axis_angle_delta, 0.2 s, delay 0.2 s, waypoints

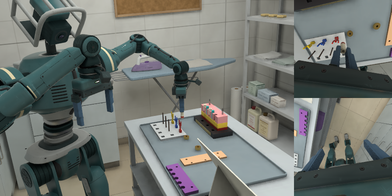R 396 -128 1229, 0 0 -100, 0 -100 0, 110. L 298 506 1008, 1 -1 -100, 49 -87 1, 15. Base. Camera 1064 -689 1573, -60 73 -33, 78 62 -6

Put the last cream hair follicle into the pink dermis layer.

right position: 0.0 0.0 0.1
left position: 1.5 2.2 1.0; rotation: 0.00 -0.02 1.00 20.0; gripper: 0.9
base: 0.0 0.0 0.0
